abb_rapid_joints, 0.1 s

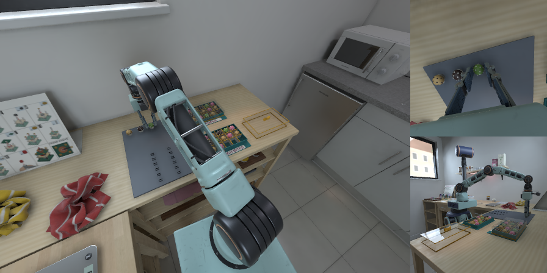R joints -17 59 -3 53 2 67 10, 674 177 43, 1 -1 -100, 9 -100 1, 34. Torso joints 393. Base. Camera -7 107 627, 62 -23 -75, -35 -93 0
MoveAbsJ [-16.9,59.4,-2.8,52.6,1.7,67.4,9.5], vmax, fine, tool0;
g_MoveTo 34.1;
Set_torso [393.1];
Set_base [0.0,0.0,0.0];

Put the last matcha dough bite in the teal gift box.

g_MoveTo 26.1;
